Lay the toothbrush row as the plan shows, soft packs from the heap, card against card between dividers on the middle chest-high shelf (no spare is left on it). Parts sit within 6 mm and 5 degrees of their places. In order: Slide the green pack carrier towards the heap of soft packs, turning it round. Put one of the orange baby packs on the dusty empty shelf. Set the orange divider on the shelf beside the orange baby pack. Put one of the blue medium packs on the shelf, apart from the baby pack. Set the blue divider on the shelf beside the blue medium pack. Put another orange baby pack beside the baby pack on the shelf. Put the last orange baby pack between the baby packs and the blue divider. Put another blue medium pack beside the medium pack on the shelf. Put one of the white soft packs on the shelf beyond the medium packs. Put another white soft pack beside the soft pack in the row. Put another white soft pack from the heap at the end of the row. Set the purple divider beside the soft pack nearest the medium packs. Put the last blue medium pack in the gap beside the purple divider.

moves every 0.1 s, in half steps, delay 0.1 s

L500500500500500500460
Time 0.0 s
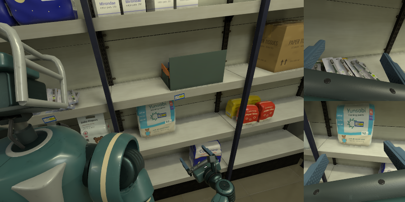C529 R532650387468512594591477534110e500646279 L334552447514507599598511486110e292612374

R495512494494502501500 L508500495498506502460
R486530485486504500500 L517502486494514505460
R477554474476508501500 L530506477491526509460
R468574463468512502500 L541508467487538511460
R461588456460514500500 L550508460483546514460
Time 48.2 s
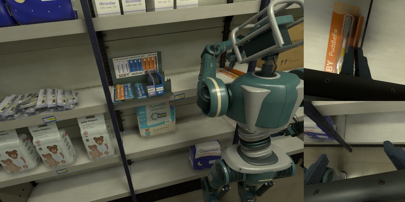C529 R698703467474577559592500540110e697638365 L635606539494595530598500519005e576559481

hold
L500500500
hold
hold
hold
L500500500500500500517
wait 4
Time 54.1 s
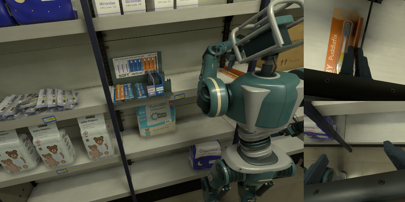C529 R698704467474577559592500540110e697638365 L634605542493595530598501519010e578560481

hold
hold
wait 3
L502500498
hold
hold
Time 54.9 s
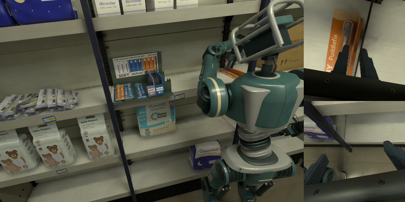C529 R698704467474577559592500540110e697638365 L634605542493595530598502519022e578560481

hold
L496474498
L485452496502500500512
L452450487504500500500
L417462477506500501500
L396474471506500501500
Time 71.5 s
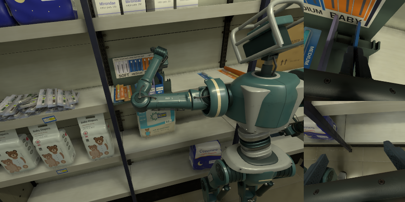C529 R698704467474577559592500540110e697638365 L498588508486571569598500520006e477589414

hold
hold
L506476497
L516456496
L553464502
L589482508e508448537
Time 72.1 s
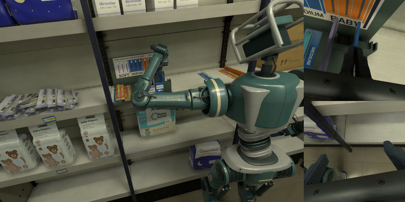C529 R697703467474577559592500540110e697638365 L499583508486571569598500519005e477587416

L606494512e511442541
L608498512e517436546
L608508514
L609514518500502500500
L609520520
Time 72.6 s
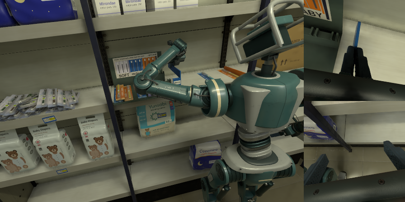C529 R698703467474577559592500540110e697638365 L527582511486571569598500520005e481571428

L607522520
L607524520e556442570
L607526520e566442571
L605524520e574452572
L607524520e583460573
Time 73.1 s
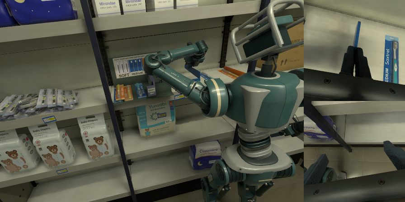C529 R698704467475577559592500539110e697638365 L556588517486571569598501520005e496555448

L605524520e586468569
L605524520e594474564
L599524519e591484556
L588526516e584494547
L566528513e564500535
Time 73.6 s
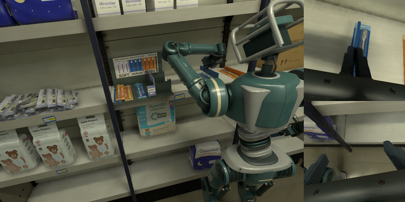C529 R698704467474577559592500539110e697638365 L585595522485571569598501520005e521546467

L543526509
L521514504
L506504499
L500500500
L500500500
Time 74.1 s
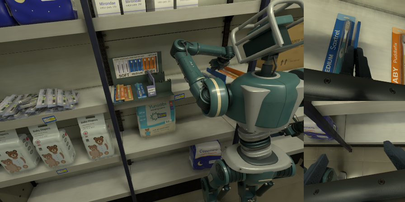C529 R698704467474577559592500540110e697638365 L596600524486571569598500519005e531547472

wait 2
L500502500
L498506502
L498510502
L498510502
L500510502
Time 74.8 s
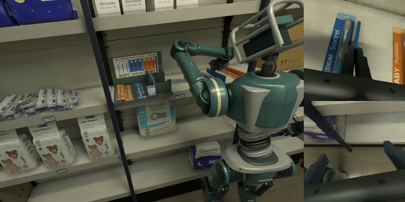C529 R698704467474577559592500540110e697638365 L596602525486571569598500519005e531547473

L500510502
L500508502
L500506500
L500506500
L500506500
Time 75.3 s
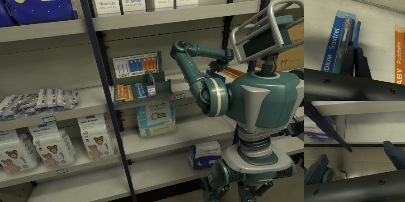C529 R698704467474577559592500540110e697638365 L596604525486571569598500519005e531548474

L500506498
L500504498
L500504500
L500506500
L500506500
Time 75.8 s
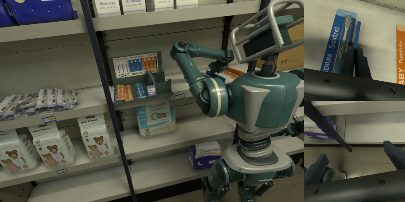C529 R698704467474577559592500540110e697638365 L596606525486571569598501519005e531549474

L500500500
hold
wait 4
L497498508
L494498515
L492498517
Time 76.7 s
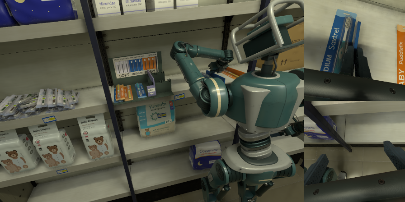C529 R698704467474577559592500540110e697638365 L595605527486571569598501519005e531550474

L494498517
L496498515
L497498512
L497498512
L497498512
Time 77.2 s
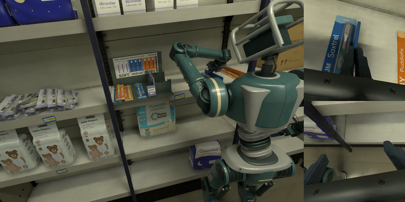C529 R698704467474577559592500540110e697638365 L594605530486570570598500519005e530551475

L499498506
L498498502
hold
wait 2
L500500500
L500500504
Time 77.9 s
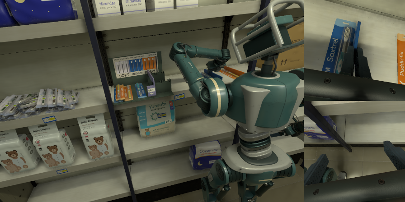C529 R698704467474577559592500540110e697638365 L594605532486570570598500519005e530551475

L499500506498500500500
L499498508
L499496510
L500498500
hold
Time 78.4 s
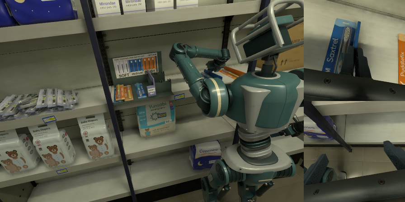C529 R698703467474577559592500540110e697638365 L593605532486571569598501519005e530551475

hold
hold
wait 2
L500498502500500500517
hold
hold
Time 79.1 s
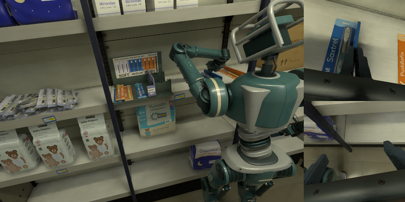C529 R698704467474577559592500540110e697638365 L593605532486570570598501520009e530551475

hold
hold
hold
L500476498
L492454497500500500512
L460448488
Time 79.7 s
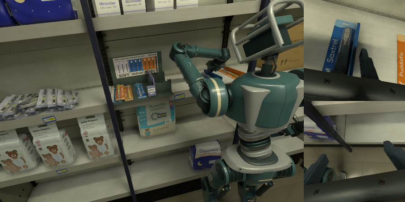C529 R698704467474577559592500540110e697638365 L593603532486571569598501519022e530551475

L429456478498500500500
L408468472
L402476471498500500500e411508440
L400480471e412516435
L400482469498500500500e416524433
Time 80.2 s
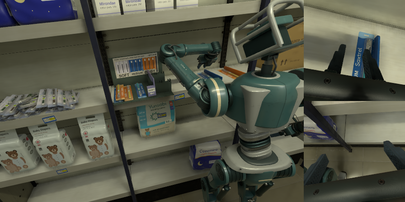C529 R698704467474577559592500540110e697638365 L574592527486571569598501519034e512550463

L398482469e420532428
L400482471498498500500
L402482471
L404482470498500500500
L400482471498500500500
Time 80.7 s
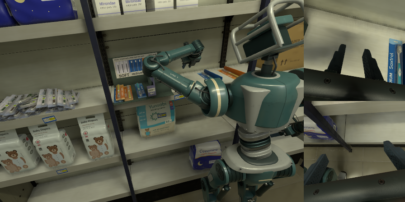C529 R698704467474577559592500540110e697638365 L547587518486572568598501519034e490560443

L398482469
L400482469496498500500
L402482471
L400482471498500500500
L400484471498500500500
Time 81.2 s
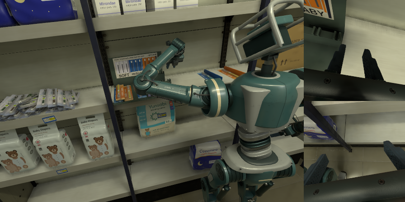C529 R698704467474577559592500540110e697638365 L519582510486574566598501519034e480575425

L400486471
L400490469498500500500
L400494469
L398498469498498500500
L400502471498498500500
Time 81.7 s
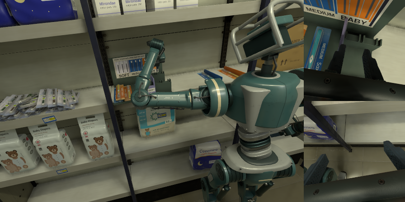C529 R698704467474577559592500540110e697638365 L491579501487575565598500519034e477588414

L398506471
Re500500498 L398512469498500500500e500530486
L400518469
L406520472498500500500
L415524473
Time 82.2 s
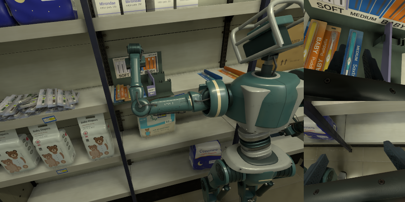C529 R698704467474577559592500539110e697638365 L464581493488576564598500519034e477596408

L429520478
L450512485
L475506493
hold
hold
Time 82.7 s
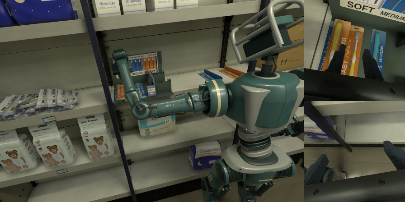C529 R698704467474577559592500540110e697638365 L447585488488576563598500519034e478598407

hold
hold
hold
L503520512502500500497
L505540526506500499500
L506560538508500501500
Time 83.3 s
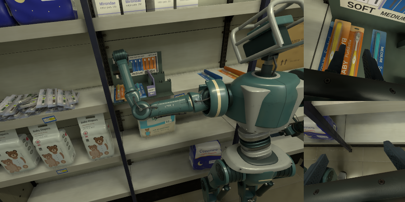C529 R698704467474577559592500540110e697638365 L448587489487576564598500519034e478599406

L506570540510500503500e508540481
L506564532508500501500
L502552520
L501542510502500500500
L500530504502500500497
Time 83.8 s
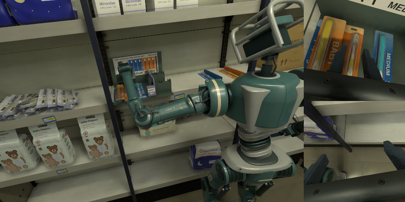C529 R698704467474577559592500540110e697638365 L449604497487572568598500519031e479606402

L500516502
hold
hold
L500500500500500500497
hold
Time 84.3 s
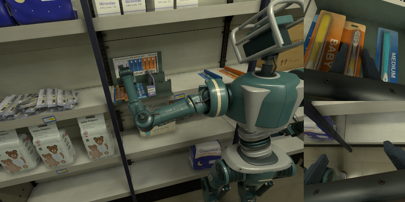C529 R698704467474577559592500540110e697638365 L449608498487571569598500519028e480608400

L500500500500500500497
hold
L500500500500500500497
hold
L500500500500500500497
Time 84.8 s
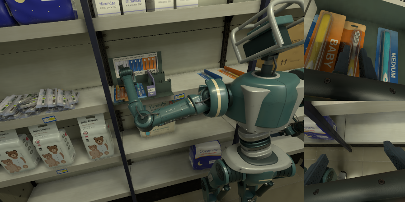C529 R698704467474577559592500540110e697638365 L449608498487571569598500519019e480608400

hold
L500500500500500500497
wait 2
L504474498
L511446495
L534428500
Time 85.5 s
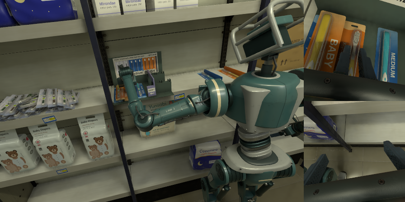C529 R698703467474577559592500540110e697638365 L449604497487571569598500519017e479606401

L557420506
L572420510
L580424511
L586436513
L594450516
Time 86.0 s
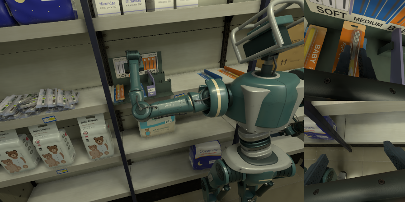C529 R698704467474577559592500540110e697638365 L465585499486571569598500520017e478598407

L603470519
L607486522
L607498524
L607502524
L608508526e506454532
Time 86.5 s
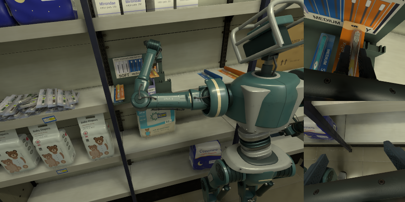C529 R698704467474577559592500540110e697638365 L493577504486571569598500520017e477588414

L606512528
L604512531
L606518532
L604516533e529436557
L604516533
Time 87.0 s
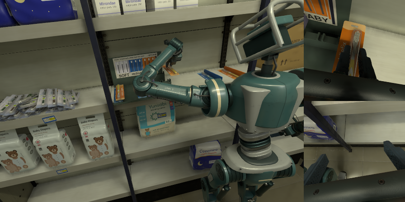C529 R698704467474577559592500540110e697638365 L522581512486571569598500520017e481573427

L602516531
L604518531
L604516531e560444572
L604516533e570448573
L604516533e576458572
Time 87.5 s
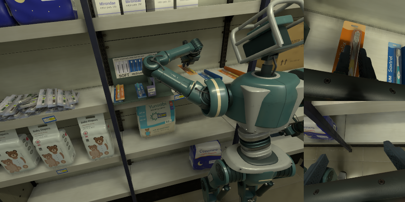C529 R698703467475577559592500540110e697638365 L551586521486571569598500520017e494556446

L604518533e584466569
L606518532
L604516531
L604516533
L604518533
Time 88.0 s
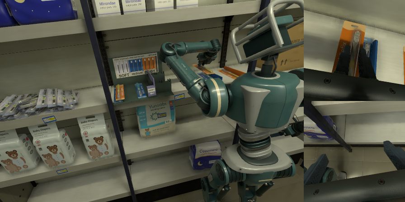C529 R698704467474577559592500539110e697638365 L580590530486571569598500520017e517547465

L604516531e601496543
L604518531e603500537
L596524528e594512532
L583530523e583520525
L552538514e552520518
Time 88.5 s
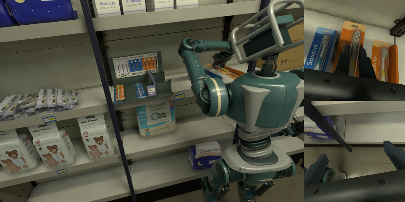C529 R698704467474577559592500540110e697638365 L608596539486571569598500520017e545548477

L519538506
L500524502
L498508500
hold
hold
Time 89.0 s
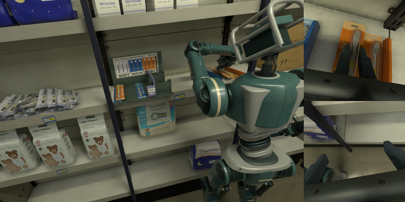C529 R698704467474577559592500540110e697638365 L615603541486571569598500520017e552551480

hold
hold
hold
L498498500
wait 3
L500502498
L502506496
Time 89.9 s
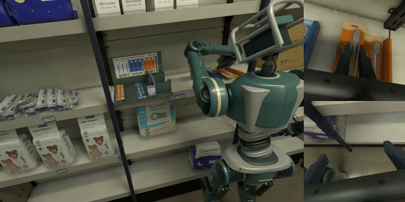C529 R698704467474577559592500540110e697638365 L615603541486571569598500520017e552551480

L502510496
L502512496
L502510496
L501508494
L499510494
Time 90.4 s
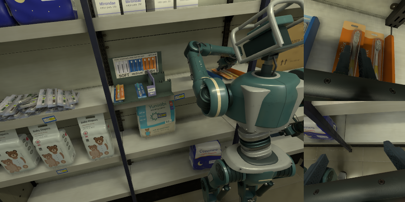C529 R698704467474577559592500540110e697638365 L615605540486571569598500520017e552552480

L500510496
L500508500
L500508502
L500508502
L500508502
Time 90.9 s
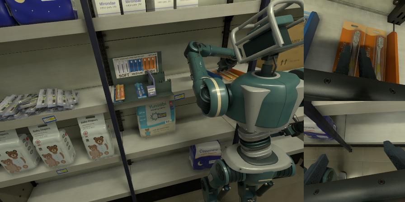C529 R698704467474577559592500540110e697638365 L615608539486571569598500520017e552553481

L500506504
L498506504
L498506504
L500500500
hold
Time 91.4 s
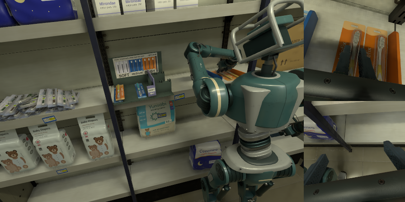C529 R698703467474577559592500540110e697638365 L615609540486571570598500520017e552554481

hold
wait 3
L502500500
L504500500
L504500500
L502500500498500500509
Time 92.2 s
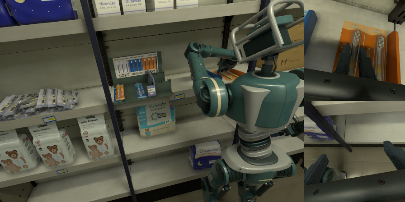C529 R698704467474577559592500540110e697638365 L616609540486571569598500520017e552554481

hold
hold
hold
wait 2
L498476500
L490452497500500500508
